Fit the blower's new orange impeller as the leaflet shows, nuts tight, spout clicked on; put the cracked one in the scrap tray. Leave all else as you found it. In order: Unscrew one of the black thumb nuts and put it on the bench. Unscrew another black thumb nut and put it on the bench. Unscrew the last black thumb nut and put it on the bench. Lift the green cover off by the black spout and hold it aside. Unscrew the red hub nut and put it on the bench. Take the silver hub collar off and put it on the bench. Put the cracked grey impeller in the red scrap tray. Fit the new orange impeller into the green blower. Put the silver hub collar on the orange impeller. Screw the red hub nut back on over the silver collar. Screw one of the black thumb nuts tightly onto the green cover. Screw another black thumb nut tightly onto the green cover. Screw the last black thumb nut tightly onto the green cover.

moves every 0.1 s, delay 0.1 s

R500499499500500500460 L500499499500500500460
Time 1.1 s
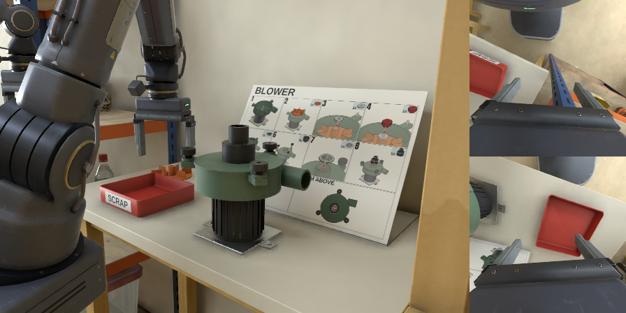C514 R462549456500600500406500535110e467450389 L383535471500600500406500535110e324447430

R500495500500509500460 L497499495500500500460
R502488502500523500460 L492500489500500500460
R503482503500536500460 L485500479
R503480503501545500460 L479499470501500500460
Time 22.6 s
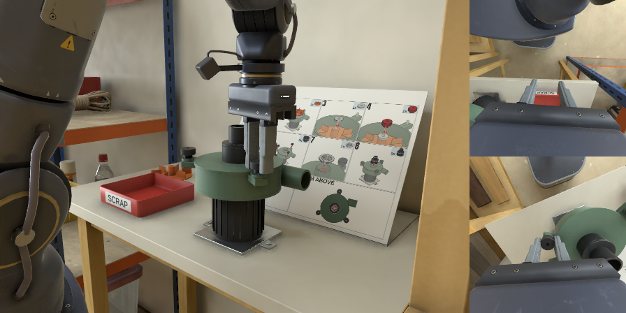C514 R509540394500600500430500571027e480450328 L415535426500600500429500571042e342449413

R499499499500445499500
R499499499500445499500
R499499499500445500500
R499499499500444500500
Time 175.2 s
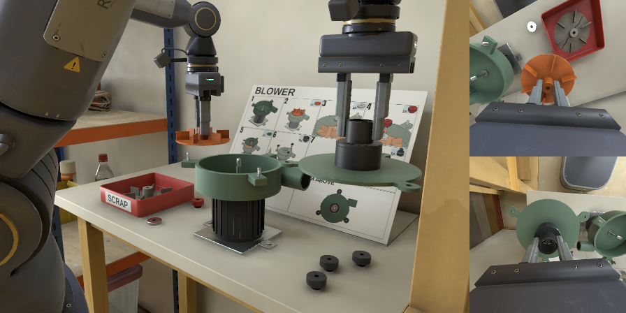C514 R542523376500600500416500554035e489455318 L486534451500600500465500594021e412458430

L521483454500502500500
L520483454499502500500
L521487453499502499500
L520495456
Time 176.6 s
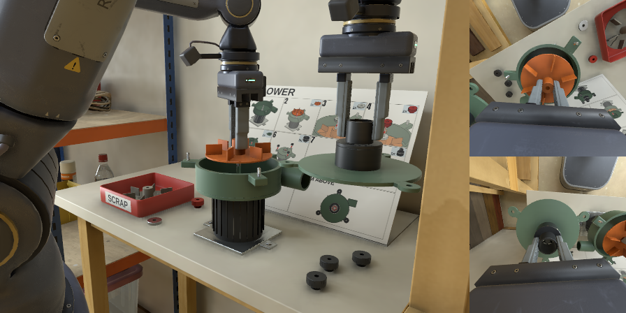C514 R542523376500600500416500554035e489455318 L502535416500600500470500595021e424461417

L497499500
hold
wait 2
L499502501
L499504501
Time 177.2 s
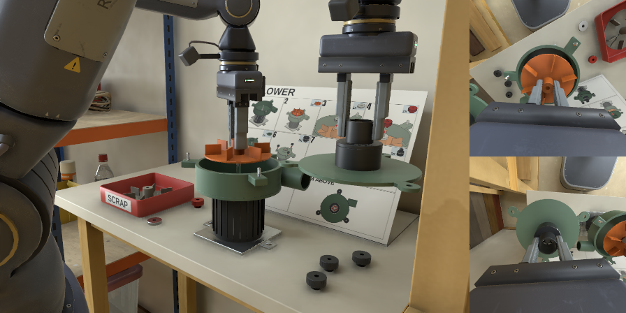C514 R542523376500600500416500554035e489455318 L501536416500600500470500595021e424461417

L499505500
L499505500
L499503500
hold
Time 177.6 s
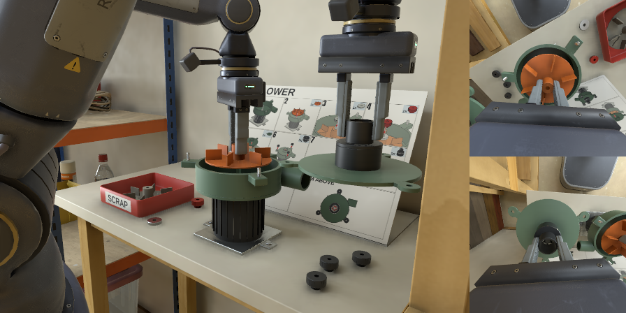C514 R542523376500600500416500554035e489455318 L502538416500600500470500595021e425462417

hold
L498506500
L498513500
L499517500
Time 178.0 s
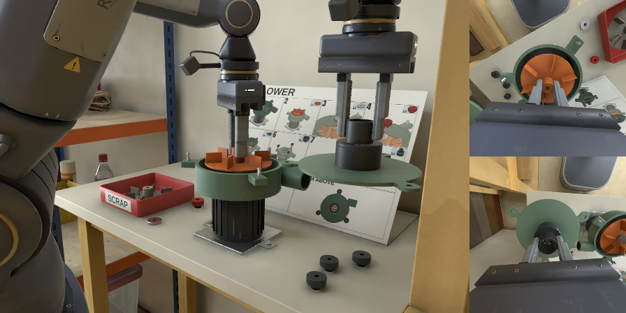C514 R542523376500600500416500554035e489455318 L502541416500600500470500595021e425462417

L499515500
L498513500
L498509500
L499505500
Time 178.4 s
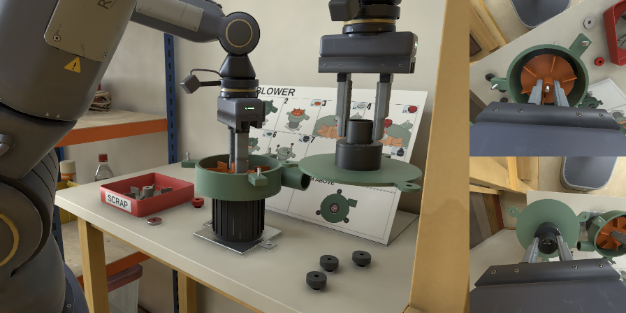C514 R542523376500600500416500554035e489455318 L502547416500600500470500595021e427464418

hold
hold
L498499500500500500511
hold
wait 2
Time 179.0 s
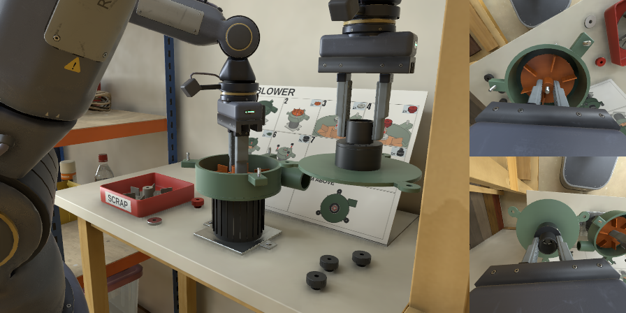C514 R542523376500600500416500554035e489455318 L502548416500600500470500595032e427464418

L499498499
L499489499
L498478500500501499512
L497464501500505499500
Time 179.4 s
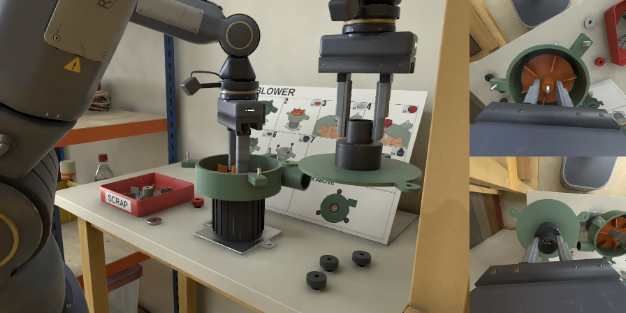C514 R542523376500600500416500554035e489455318 L502545416500600500470500595039e426463418

L493455502500509500500
L479458506500512500500
L465470511500515500500
L456491513500516500500
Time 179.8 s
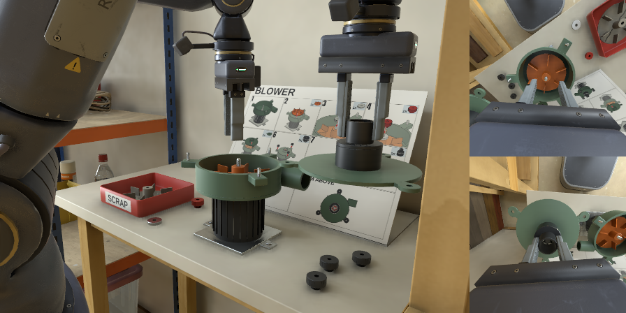C514 R542523376500600500416500554035e489455318 L496528418501600500485500599044e415456420

L452509514500516501500
L452521515500516501500
L455526514500516500500
L459532513500516500500
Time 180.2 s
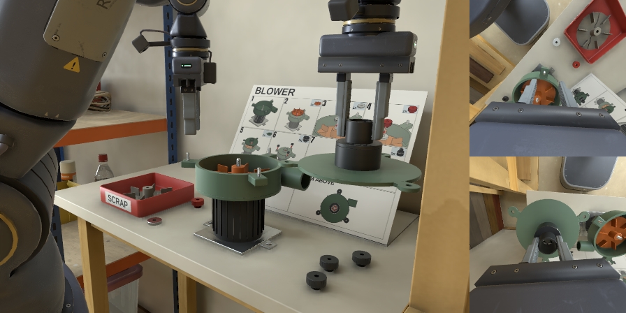C514 R542523376500600500416500554035e490455318 L476533425500600500510500600044e399450426

L463537511500516500500
L471543508500516500500
L478548506500516500500
L487548504500515500500
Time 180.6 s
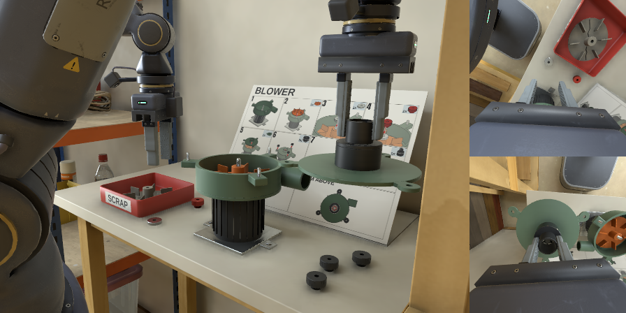C514 R541523376500600500416500554035e490455318 L462551430500600500534500594044e395451430

L493545502501513500500
L497535500501509500500
L499522500
L499510500
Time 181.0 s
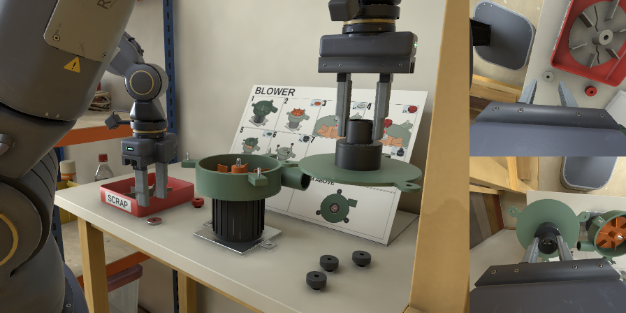C514 R542523376500600500416500554035e489455318 L460568430500600500549500587044e403456434

hold
hold
L498508500
L498516500
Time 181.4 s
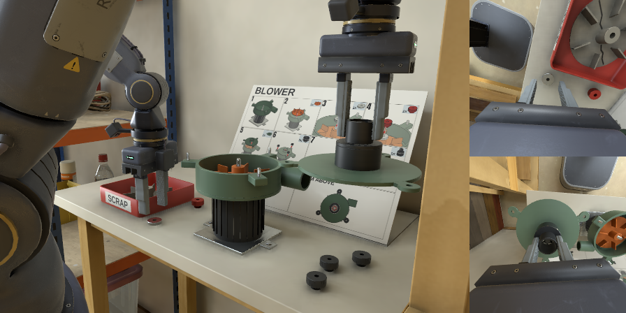C514 R541523376500600500416500554035e489455318 L460570431500600500549500587044e405456434

L499516500
L499512500500500500497
hold
hold
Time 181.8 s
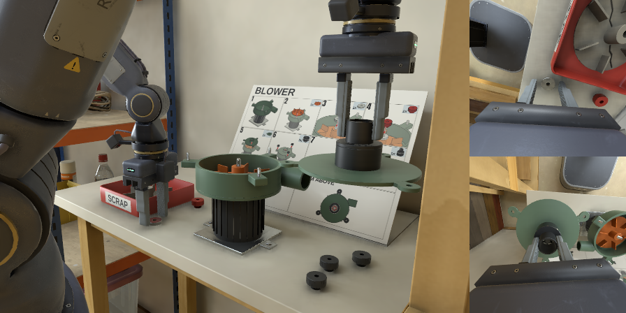C514 R542523376500600500416500554035e489455318 L459577431500600500549500587044e408459435

hold
L499500499500500500497
hold
L499500500500500500497
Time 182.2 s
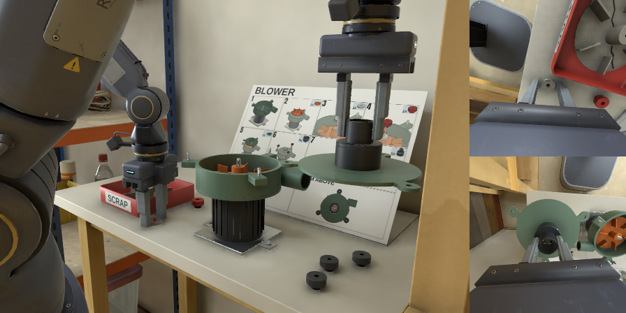C514 R542523376500600500416500554035e489455318 L459577430500600500549500587038e409459435

hold
L499499500500500499497
hold
L498499500500500500497
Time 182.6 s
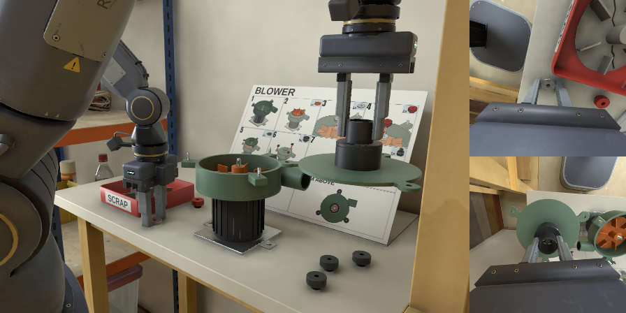C514 R542523376500600500416500554035e489455318 L460577430500600500549500587032e408458435

hold
L499500500500500500497
hold
L499500500500500500497
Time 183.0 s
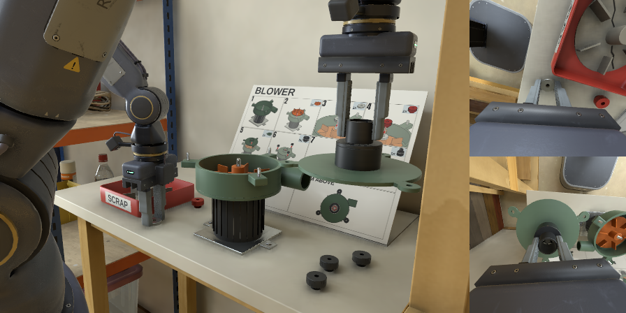C514 R542523376500600500416500554035e489455318 L459577431500600500549500587027e408458435

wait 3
L499490500
L499479500500498500500
L499466500500493500500
L499456500500488500500
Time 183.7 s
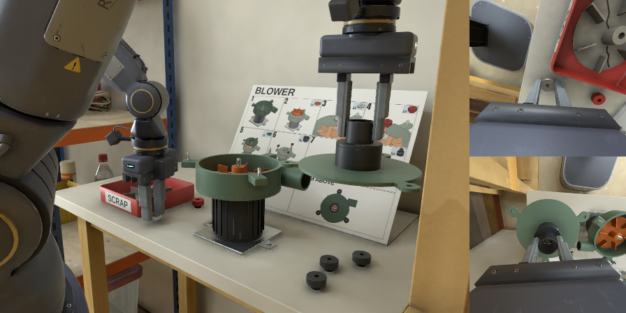C514 R542523376500600500416500554035e489455318 L459571431500600500547500588027e403455433

L499449499500485500500
L500448499500484500500
L505449498500485500500
L511451496500485500500
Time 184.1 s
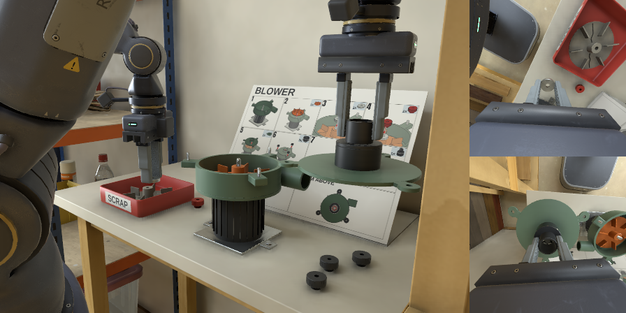C514 R541523376500600500416500554035e490455318 L460549430500600500526500597027e392449428

L523459492500485500500
L534469489500485500500
L543482486499484500500
L547493485500484500500
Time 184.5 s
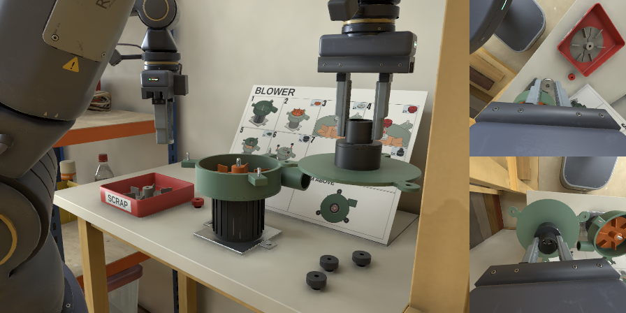C514 R541523376500600500416500554035e490455318 L472532426500600500503500600027e399450425

L548502484500485500500
L547505484500485500500
L543509486500486499500
L536511488500488499500
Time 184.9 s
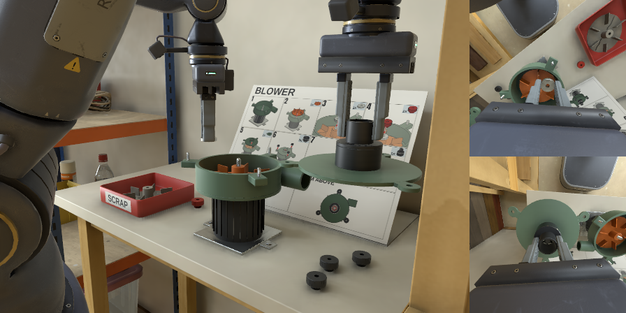C514 R542523376500600500416500554035e489455318 L493533419499600500479500598027e419458419

L521512493500492499500
L508511498
L501506500
hold
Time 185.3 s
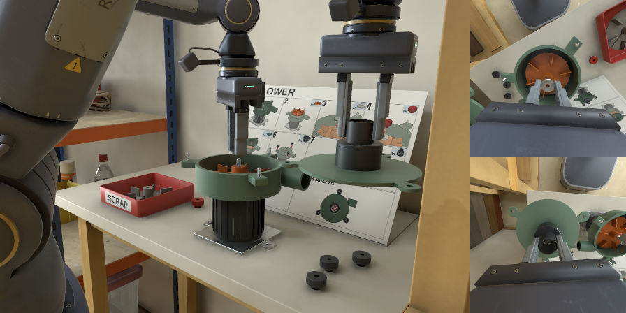C514 R542523376500600500416500554035e489455318 L501538416500600500470500595027e425462418

hold
hold
L499502500
L499504500
L499506500
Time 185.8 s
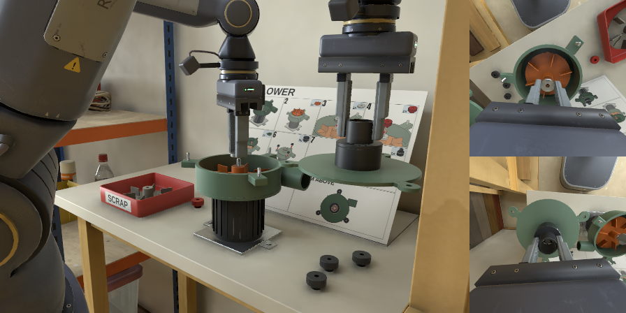C514 R542523376500600500416500554035e489455318 L502539416500600500470500596027e425462418

L499506500
L498507500
L498507500
L498505500
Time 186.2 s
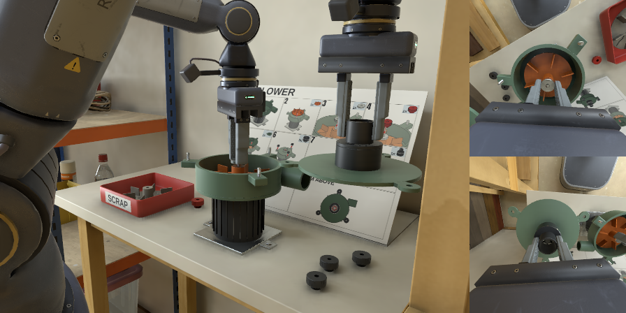C514 R542523376500600500416500554035e489455318 L502543416500600500470500596027e426463418

hold
hold
L499499500
hold
hold
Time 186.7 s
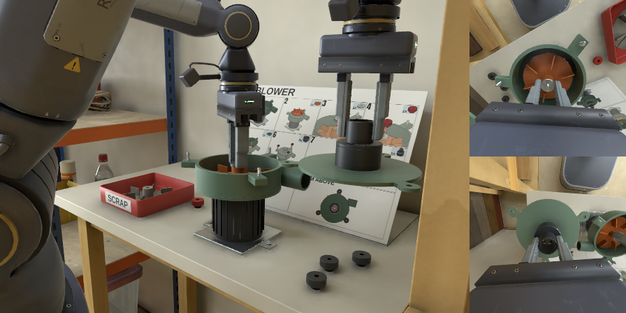C514 R542523376500600500416500554035e489455318 L502543416500600500470500596027e426463418

hold
L498499500500500500517
hold
hold
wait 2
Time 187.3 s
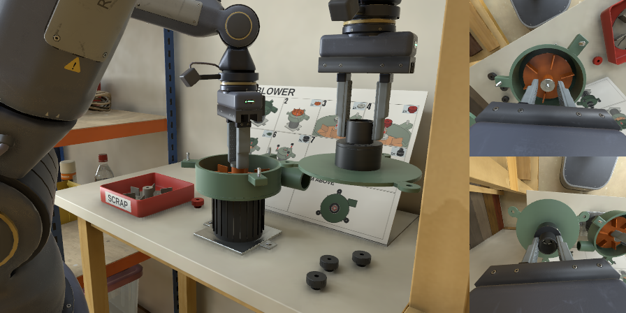C514 R542523376500600500416500554035e489455318 L502543416500600500470500596044e426463418

hold
L499496500
L499487500
L496478503500503500500
L490471513500510500497
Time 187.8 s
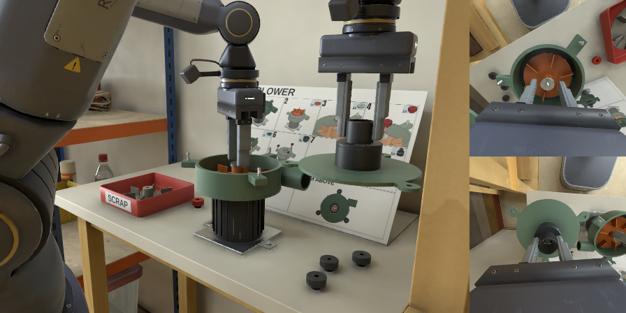C514 R542523376500600500416500554035e489455318 L502540416500600500471500596044e424462418

L483473525500515500500
L476488536500518500500
L472503542500520500500
L472513542500519500500
